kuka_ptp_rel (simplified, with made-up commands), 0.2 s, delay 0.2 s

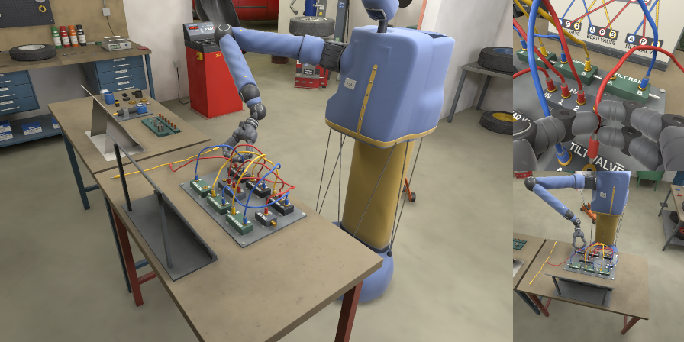R joints 104 55 -129 133 -13 -48 -157, 738 -158 107, 76 31 -57, 38 -93 -1, 0, tips 0 -11 159, 15 8 161, -15 10 160. Torso joints 697. Base. Camera 1446 938 830, -52 -68 -51, -80 60 1

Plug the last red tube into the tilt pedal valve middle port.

PTP_REL {A1 -1.86, A2 0.67, A3 1.81, A4 -0.01, A5 -0.30, A6 -0.23, A7 -1.01}
SET_thumb({thumb_x 0.0, thumb_y 1.0, thumb_z -0.5})
SET_index({index_x 0.0, index_y -1.1, index_z 0.0})
SET_middle({middle_x 0.0, middle_y -1.0, middle_z 0.0})
